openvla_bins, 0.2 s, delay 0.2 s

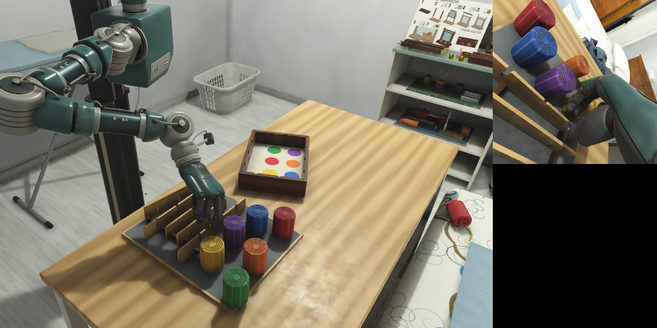R -97 132 891, -14 95 28, 81 27 -52, 15, tips 15 32 124, 24 62 125, 6 62 125, -10 40 66, -21 39 59. Base. Camera 689, 4 -83 -56

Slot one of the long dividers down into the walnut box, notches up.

128 134 132 128 128 128 40 128 128 128 128 128 128 128 128 128 128 128 128 128 128 128 128 128 128
